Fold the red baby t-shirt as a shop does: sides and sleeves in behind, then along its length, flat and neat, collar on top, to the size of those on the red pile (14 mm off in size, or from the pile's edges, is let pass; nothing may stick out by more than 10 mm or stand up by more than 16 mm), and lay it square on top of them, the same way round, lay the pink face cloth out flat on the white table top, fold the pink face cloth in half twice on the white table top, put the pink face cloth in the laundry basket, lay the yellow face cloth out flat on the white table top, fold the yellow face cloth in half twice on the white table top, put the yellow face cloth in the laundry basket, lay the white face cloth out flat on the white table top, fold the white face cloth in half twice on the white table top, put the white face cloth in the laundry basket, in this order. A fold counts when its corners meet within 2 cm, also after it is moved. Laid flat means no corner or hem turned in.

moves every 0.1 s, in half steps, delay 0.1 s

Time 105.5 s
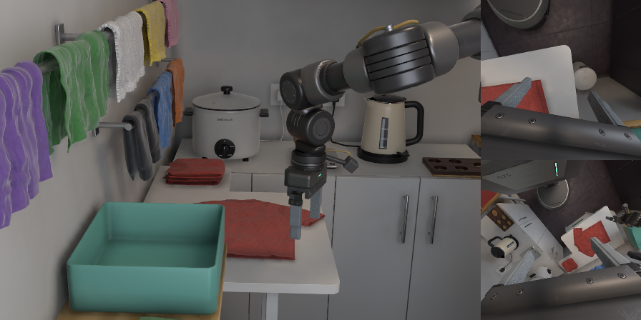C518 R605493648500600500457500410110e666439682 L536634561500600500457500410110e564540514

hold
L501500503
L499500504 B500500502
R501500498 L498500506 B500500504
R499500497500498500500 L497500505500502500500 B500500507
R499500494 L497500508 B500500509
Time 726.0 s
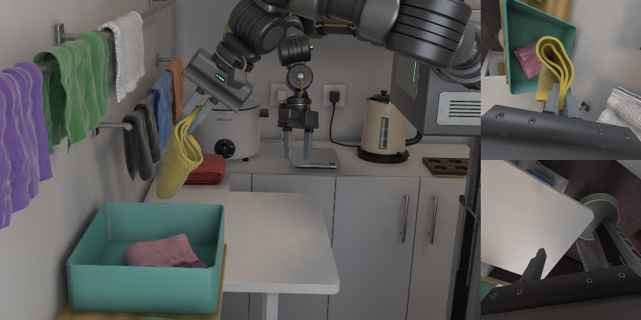C518 R542632672499595469579520558059e541547752 L475573519443582505418443507010e567525486

L461540504500526500500
L462540505502526501500
L462538505500526500500
L465542505499526502500
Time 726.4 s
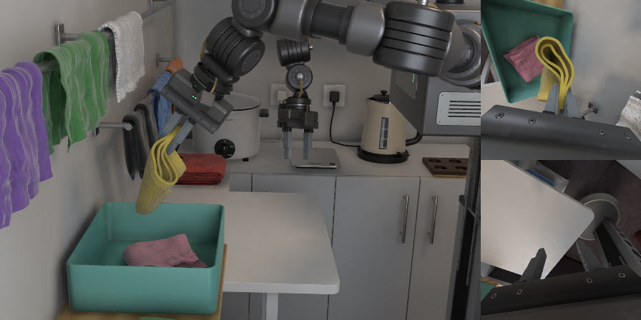C518 R542632672500595469579519558059e541547752 L467581520445582515420443520010e562529488

L471546504499522502500
L478548504500520500500
L482550505500518500500e479516512
L485550504500518500500e483516510
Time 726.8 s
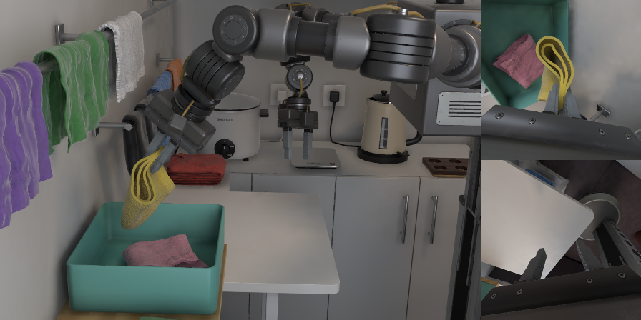C518 R542632672500595469579519558059e541547752 L461590521448582523425443532010e557532491

L484550506499518502500e482514512
L487548505499516502500e482520512
L503546499499512502500
L522546496
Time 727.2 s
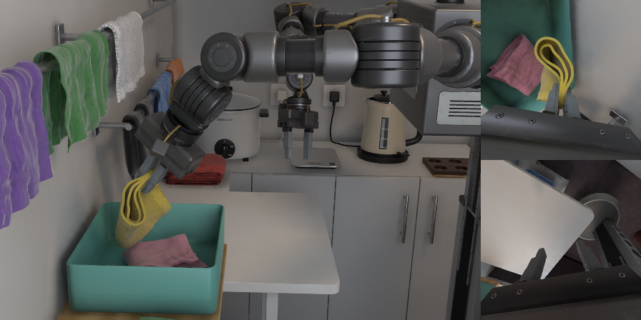C518 R542632672499595469579520558059e541547752 L458600522450582529429442540010e554536493

L536544493
L539540493
L539540493497502498500
L539538493496502495500
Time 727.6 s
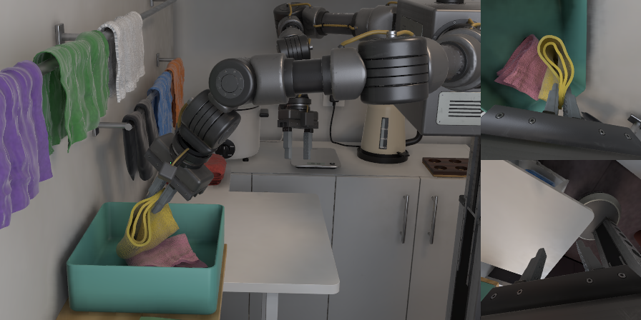C518 R542632672500595469579519559059e541547752 L463609521451582530430442542010e558540489

L539538493496502495500
L536536493496502495500
L525524495
hold
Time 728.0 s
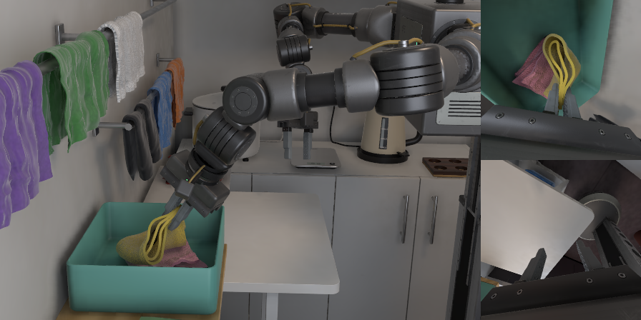C518 R542632672500595469579519558059e541547752 L470616520453583529429445543010e562543486

L503500499
hold
hold
hold
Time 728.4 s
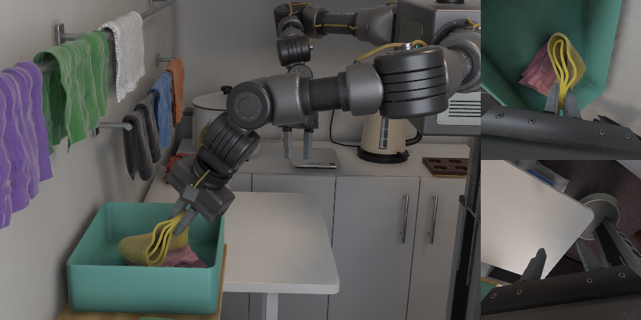C518 R542632672500595469579519558059e541547752 L472618519454584529428446544010e563544486

hold
L507508505498502499500
L513516509497502498500
L519522511496502495500
L518520510496500495500
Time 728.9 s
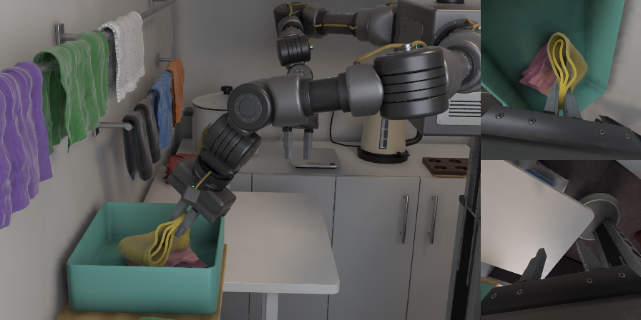C518 R542632672500595469579519558059e541547752 L473619520454584528428446544010e563544486

L513514506
hold
L503500499498502499500
hold
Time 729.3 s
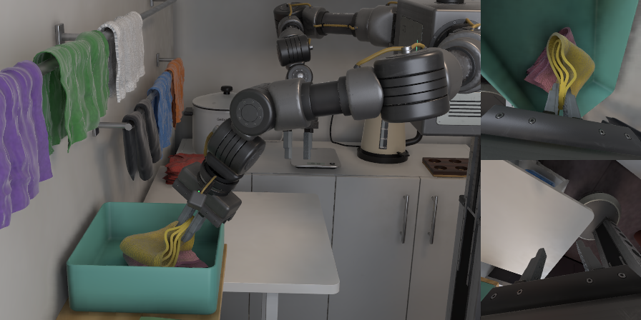C518 R542632672500595469579519559059e541547752 L475622521456586527427448545010e563545486

L500500500
hold
L499500502500500500510
L496496502500500500504
L492494504500500500512
